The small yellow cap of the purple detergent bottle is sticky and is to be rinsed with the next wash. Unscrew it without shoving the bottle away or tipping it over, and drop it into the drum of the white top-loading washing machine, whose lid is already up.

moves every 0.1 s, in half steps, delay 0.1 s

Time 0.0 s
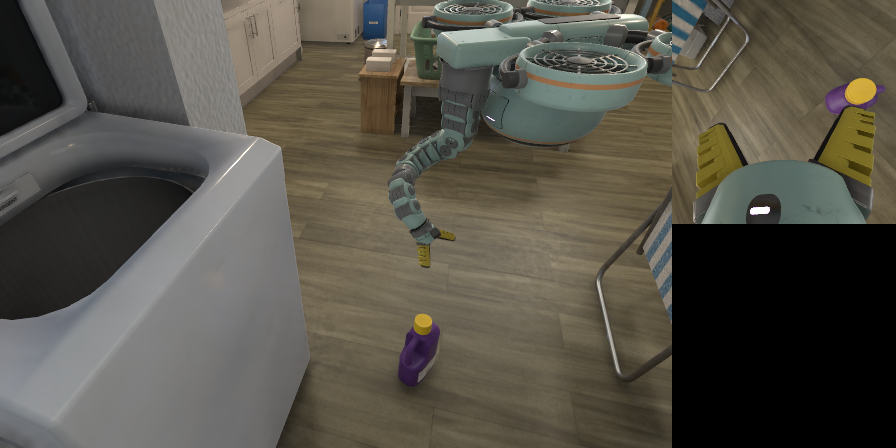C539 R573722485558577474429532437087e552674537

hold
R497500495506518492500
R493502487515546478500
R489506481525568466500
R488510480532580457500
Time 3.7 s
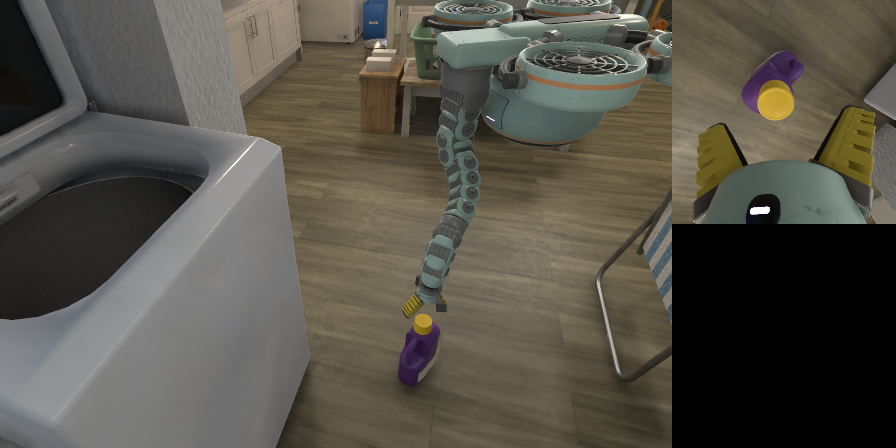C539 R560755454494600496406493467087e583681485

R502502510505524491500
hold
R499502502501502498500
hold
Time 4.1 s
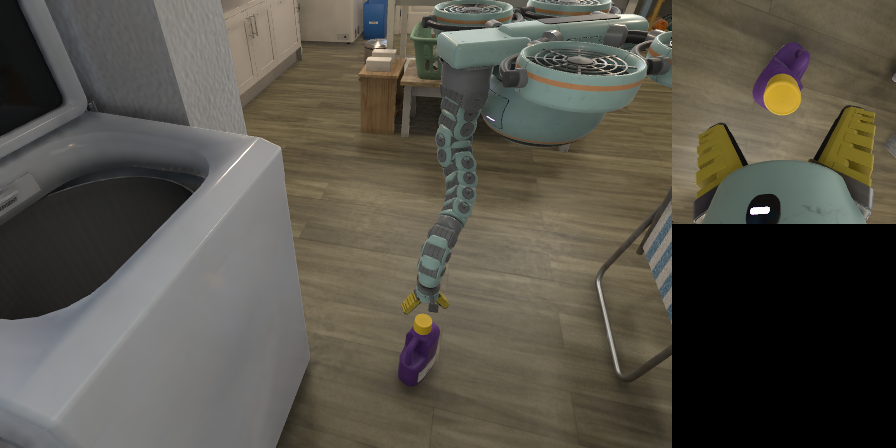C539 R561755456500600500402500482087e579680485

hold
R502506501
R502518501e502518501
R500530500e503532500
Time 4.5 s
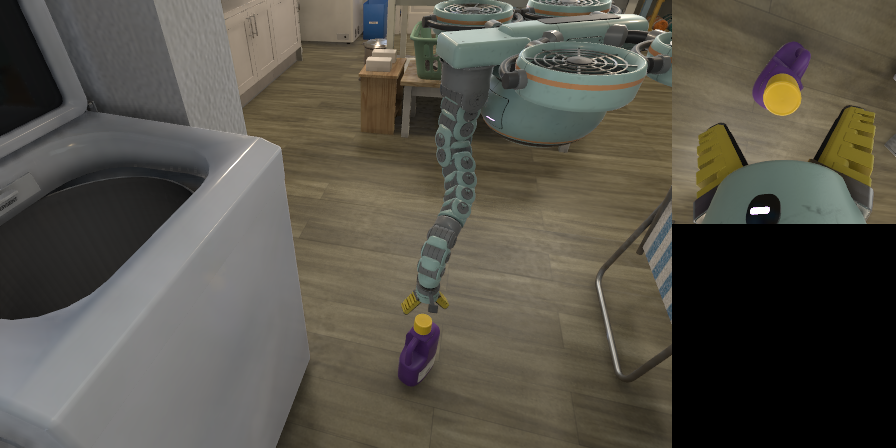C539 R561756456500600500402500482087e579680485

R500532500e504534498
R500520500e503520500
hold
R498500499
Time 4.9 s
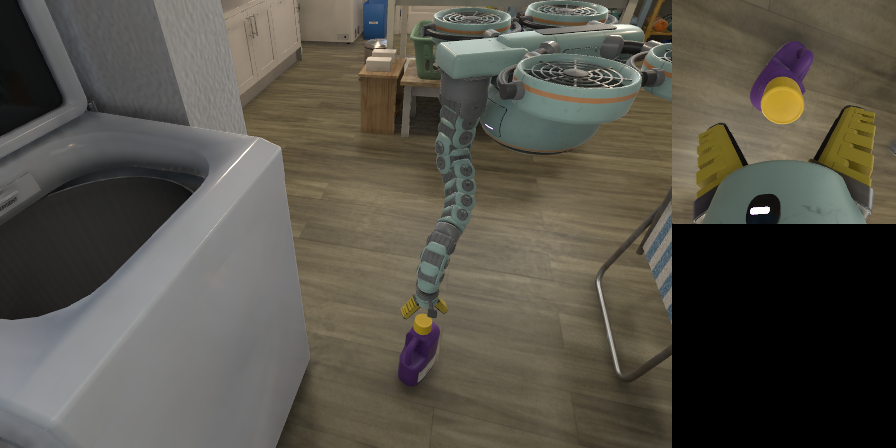C539 R560761456500600500402500482087e579686485

hold
hold
hold
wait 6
R502516497500500500490
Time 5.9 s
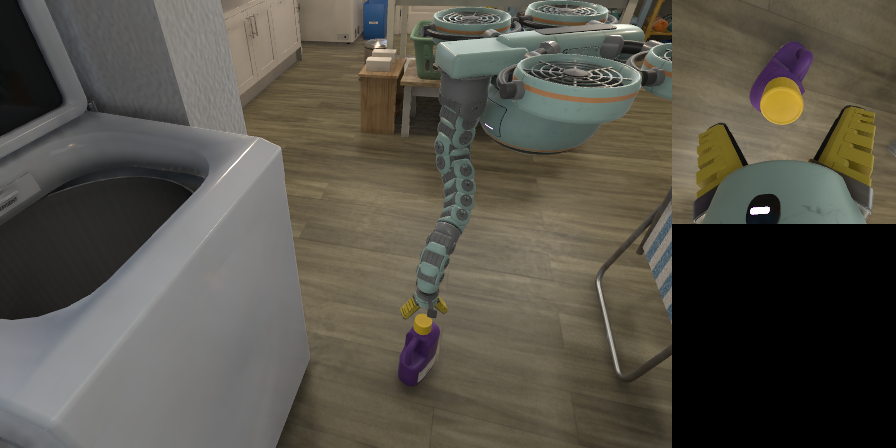C539 R560761456500600500402500482087e579686485

R503532493
R501538493
R499538494
R500534497497498500489e448504489
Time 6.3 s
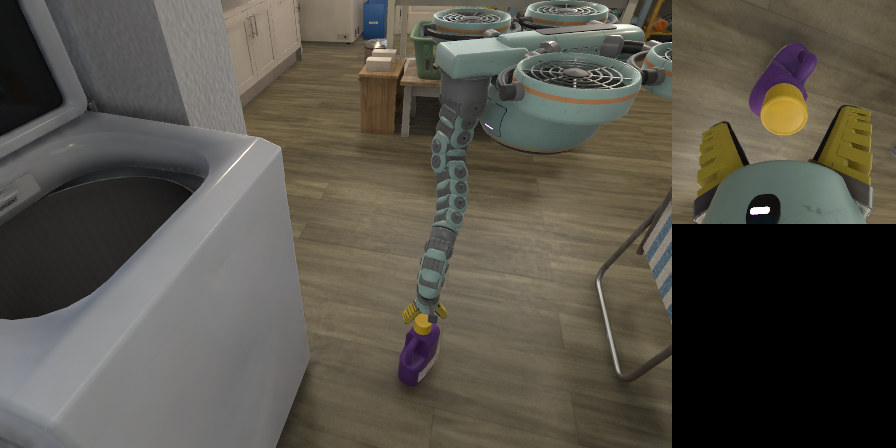C539 R561767455500600501402500482081e573688484

R498524499498500499481e458498482
R500514497e475496483
R498506496e488498490
R501504498e497500498
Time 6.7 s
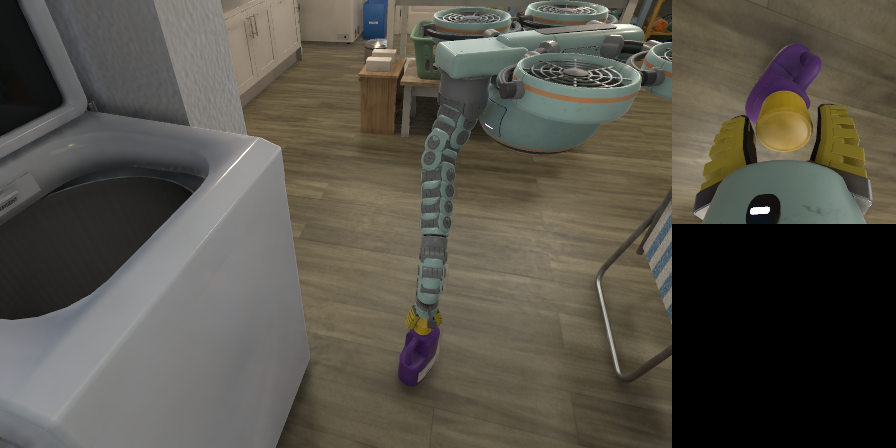C539 R561772455500600500402500482060e564688481

Re498500499
hold
R498500499499500502460
R498500499499500502460
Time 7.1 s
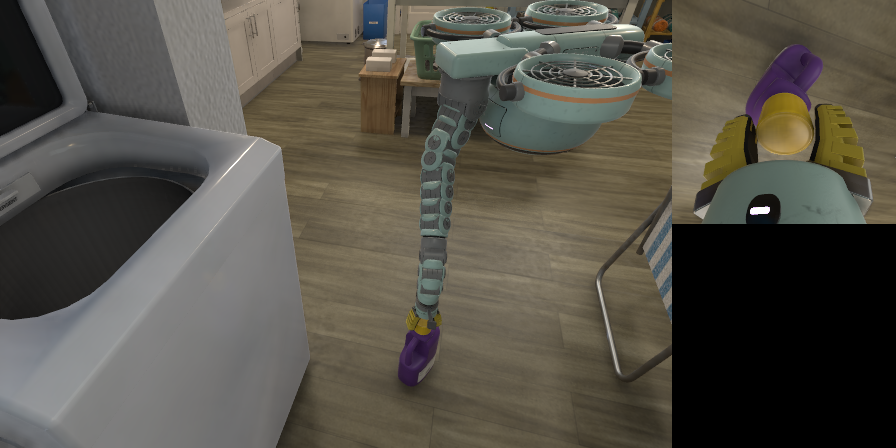C539 R561773455500600500402500482060e564688480

R500500500500500500460
hold
R500500500500500500460
R500498500500500500490
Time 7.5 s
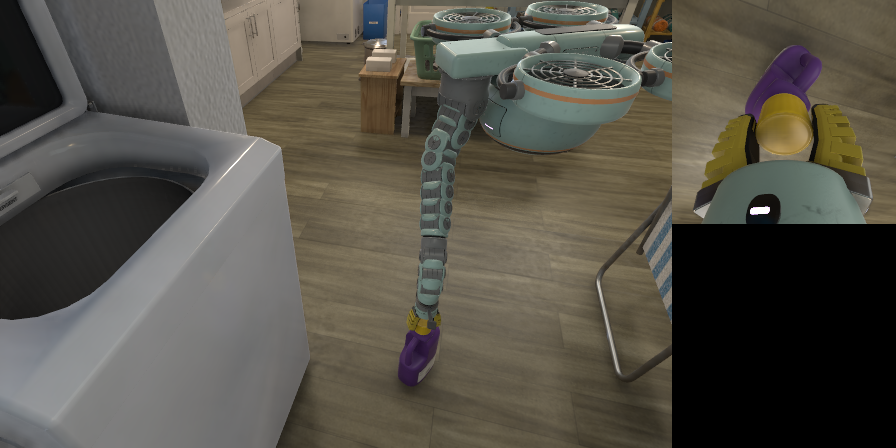C539 R561773455500600500402500482055e564688481

R500498500500500500490
R498498499500500500490
hold
hold
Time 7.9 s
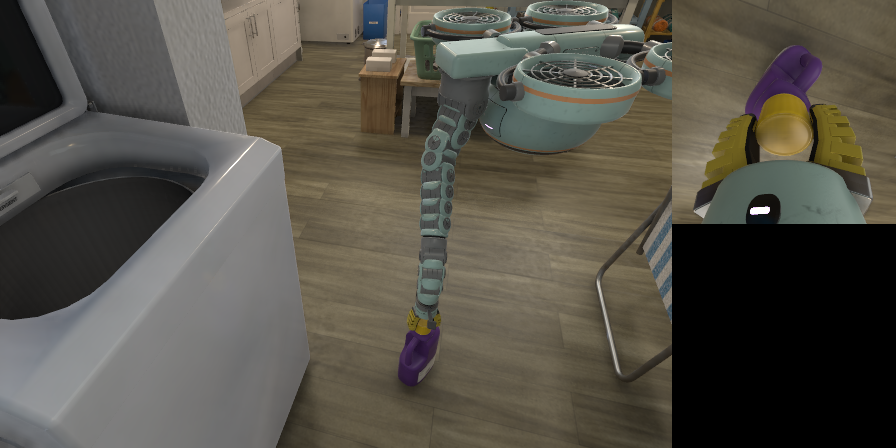C539 R561773455500600500402500482053e564688481

hold
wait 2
R500506503
R500510503500498500500
R500510503500486500500e499502494
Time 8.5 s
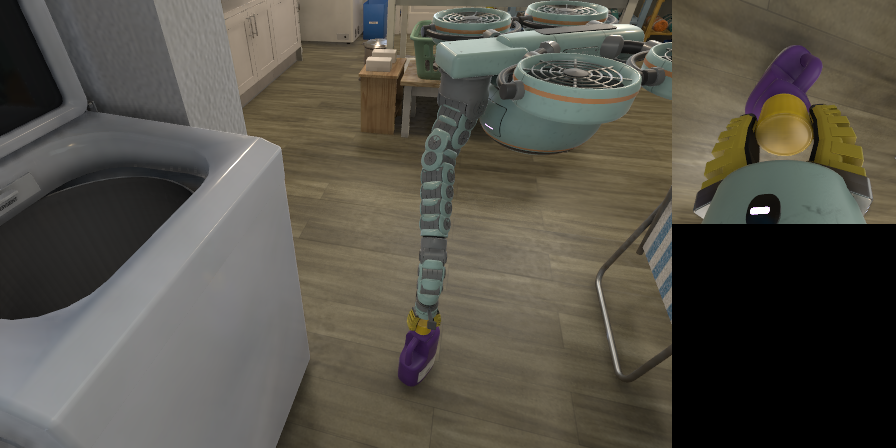C539 R561773455500600500402500482053e564688480

R500508503499468502500
R500508503499448502500
R499508502499432502500
R500508500500414500500
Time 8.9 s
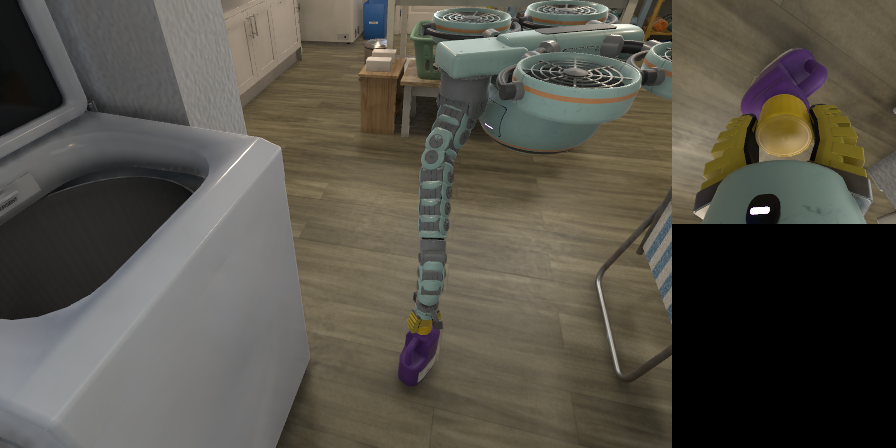C539 R561773455500600501410500456053e562686477

R499506502500398500500
R497506500499390502500
R498506499499390502500
R497504498499390502500
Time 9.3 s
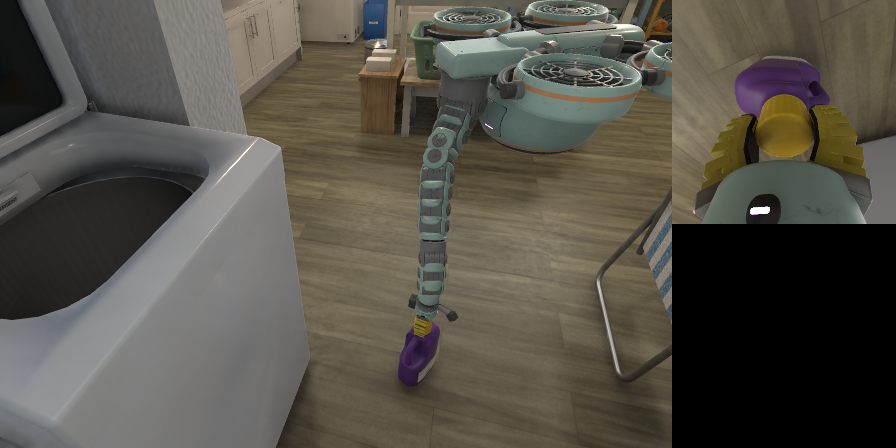C539 R562773456500600501463501407053e561684474

R497504498500390500500
R497502495500390500500
R497502495500390500500
R497502495499388502500
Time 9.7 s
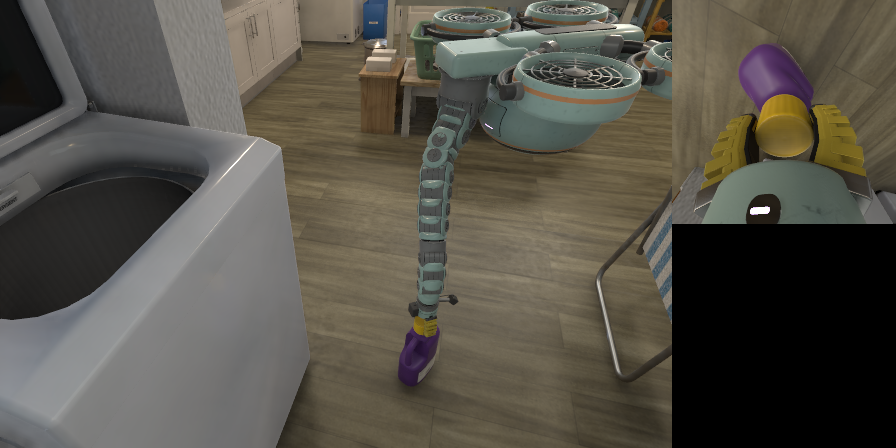C539 R561773456500600501540501408053e561684473

R499502494499388502500
R498500493500390500500
R498500493500390500500
R499500494500390500500
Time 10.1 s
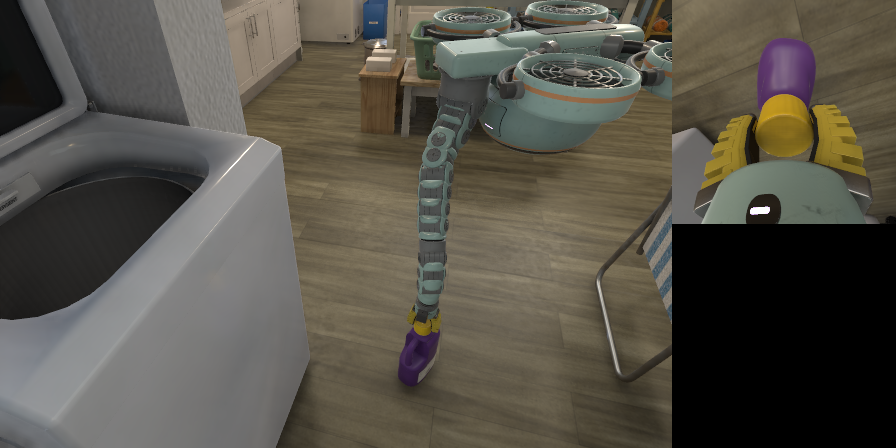C539 R561773456500600501594500465053e560683473

R499498494500390500500
R499498494499390502500
R499498494499388502500
R498498493500388500500
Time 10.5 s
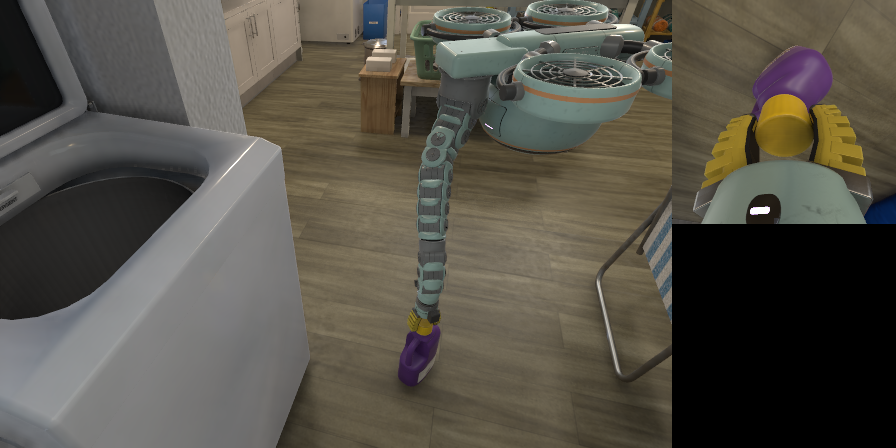C539 R561773456500600500590500543053e560683473

R498498493500390500500
R499498494499392502500
R499496494499392502500
R499496494499390502500
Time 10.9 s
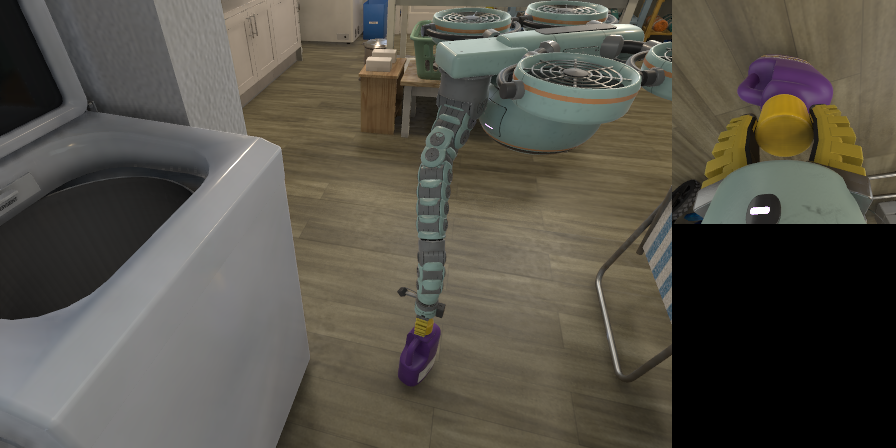C539 R561773455500600501531499595053e560683474

R499496494499390502500
R498496496499390502500
R498496496500394500500
R503498500503414500500
